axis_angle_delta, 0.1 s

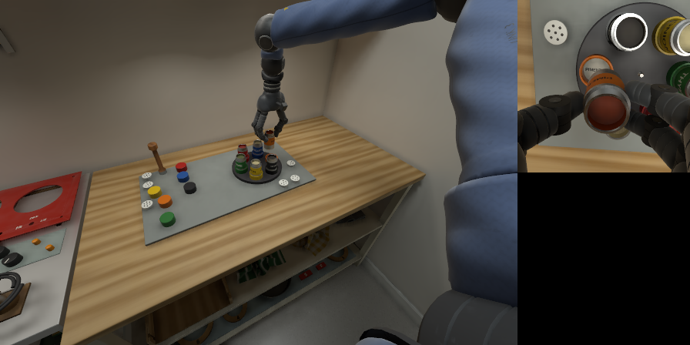R 831 -296 1019, -1 1 -100, -20 98 1, 33, tips 0 -28 175, 15 28 177, -15 27 177. Base. Camera 138 -31 1433, 73 -23 -64, -30 -95 0

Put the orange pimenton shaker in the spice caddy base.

position: 0.0 -1.3 -3.1; rotation: -0.07 -0.55 -0.83 0.8; gripper: 1.9; thumb: 0.0 2.2 -0.8; index: 0.0 -1.8 -0.6; middle: 0.0 -1.7 -0.5
base: 0.0 0.0 0.0
